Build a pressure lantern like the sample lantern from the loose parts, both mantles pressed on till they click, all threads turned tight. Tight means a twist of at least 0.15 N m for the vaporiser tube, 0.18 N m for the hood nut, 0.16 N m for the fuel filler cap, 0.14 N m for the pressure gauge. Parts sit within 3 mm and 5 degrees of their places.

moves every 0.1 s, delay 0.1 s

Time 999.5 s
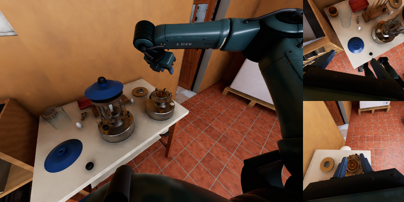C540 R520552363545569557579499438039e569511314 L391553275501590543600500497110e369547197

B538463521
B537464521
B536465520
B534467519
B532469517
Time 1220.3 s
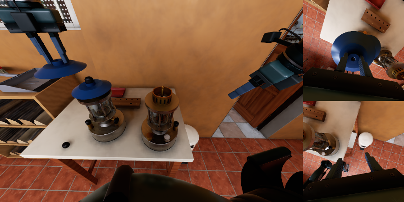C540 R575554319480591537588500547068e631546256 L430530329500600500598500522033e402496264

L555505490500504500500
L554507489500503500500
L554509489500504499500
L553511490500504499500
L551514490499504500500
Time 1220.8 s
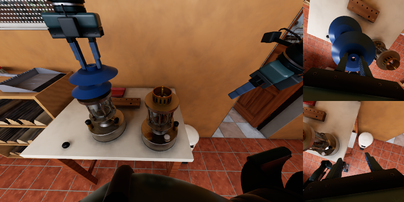C540 R575554319481591537588500547068e631546256 L459534324500600500599500515033e412492269

L547514490499503500500
L537511493500502499500e519497507
L525508495500502499500
L512504497
hold
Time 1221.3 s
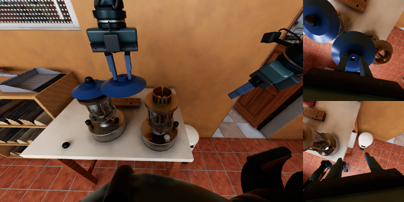C540 R575554319480591537588500547068e631546256 L478540320500600499599500510033e421492273

hold
hold
hold
L508499501
L518500502
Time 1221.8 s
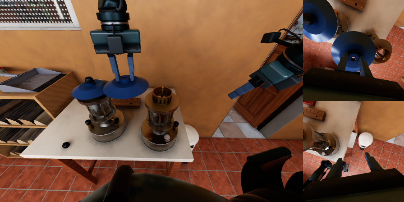C540 R575554319481591537588500547068e631546256 L480540320500600499599500510033e423492273

L528501503
L533500504501500500500
L535500503
L535501503
L535501504
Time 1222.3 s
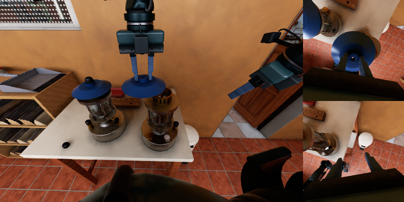C540 R575554319481591537588500547068e631546256 L497541322500600500599500510033e437493277

L534501503
L528505502
L519509502
L509511501
L503512500
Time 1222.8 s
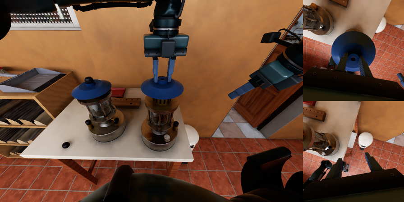C540 R575554319481591537588500547068e631546256 L509544323500600500599500510033e449496280

L500511500
L499509500
hold
L500501500
hold
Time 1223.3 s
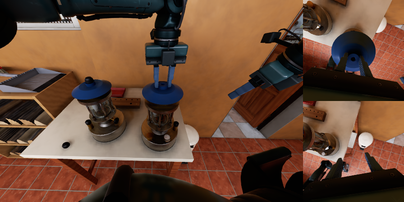C540 R575554319480591537588500547068e631546256 L509548323500600500599500510033e448497281

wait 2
L500504500
L500509500
L500511500
L500509500
L500505500
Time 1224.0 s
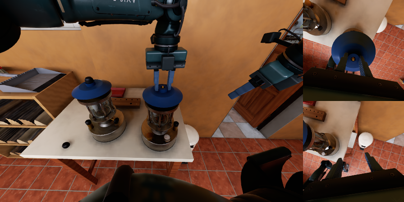C540 R575554319480591537588500547068e631546256 L509552323500600500599500510033e447498282

hold
hold
L500502500500501500510
L500502500500501500506
hold
hold
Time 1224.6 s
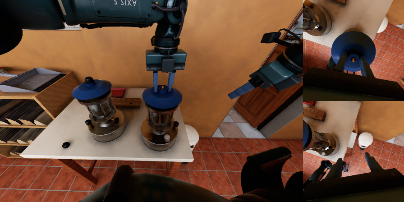C540 R575554319480591537588500547068e631546256 L509553323500600500600500509039e448498282

hold
hold
L500490500
L499480497500499500500
L496475484500498500500e495483487
L492475471500497500500
